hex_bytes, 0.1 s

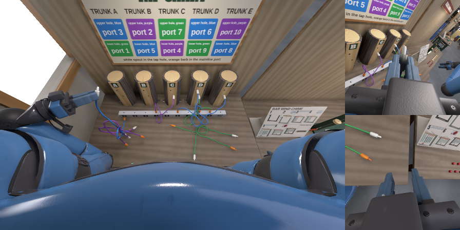R 549 645 113, 22 84 50, 91 -36 20, 36. L -302 357 275, 81 18 55, 58 -35 -74, 14. Base. Head 0 62. Camera 1738, 0 88 47, 100 0 0

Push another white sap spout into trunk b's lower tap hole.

8008008008008008009F4804806802800800800FF4800800800800800
